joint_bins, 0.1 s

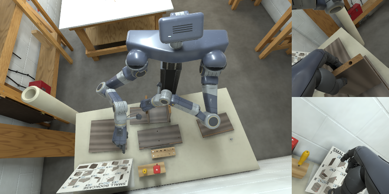R joints 65 61 -65 117 40 -79 33, 520 -260 1124, 29 1 -96, 96 1 29, 52, tips 15 1 125, 15 92 126, 6 43 74, -10 40 66, -21 39 60. L joints 0 61 -79 111 54 -72 21, 247 -165 1031, -3 -5 -100, -11 99 -5, 8, tips 16 -34 124, 24 -57 125, 7 -57 125, -10 -43 56, -22 -42 51. Torso joints 652. Base. Camera 601 -60 2031, -39 -11 -91, -8 99 -8

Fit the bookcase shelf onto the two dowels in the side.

128 128 128 128 128 128 128 137 128 128 128 128 128 128 128 128 128 128 128 128 128 128 128 129 126 126 127 126 130 127 0 128 128 128 128 128 128 128 128 128 128 128 128 128 128 128 128 128 128 128
